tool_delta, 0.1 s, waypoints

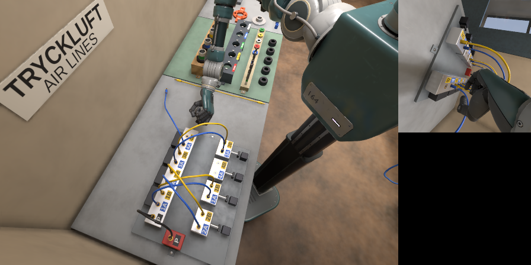R -14 685 435, -74 55 -39, 54 13 -83, 7, tips 18 31 107, 18 63 108, 6 43 74, -10 40 66, -22 39 59. Base. Camera 821, 1 88 48, 100 -2 0

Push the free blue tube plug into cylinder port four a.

R516467484492513489501t500500500i500500500m500500500r500500500l500500500 B500500500
